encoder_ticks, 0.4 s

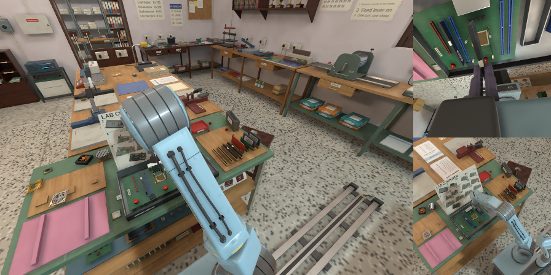R joints -25 30 -25 100 -2 61 -22, 560 64 152, 1 0 -100, -1 -100 0, 5. Torso joints 446. Base. Camera 13 139 666, 67 -41 -62, -52 -85 0
1765,2391,1769,3189,2030,2747,1803,5,446,0,0,2048

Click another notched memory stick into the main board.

1709,2464,1794,3179,2082,2676,1881,0,445,0,0,2048
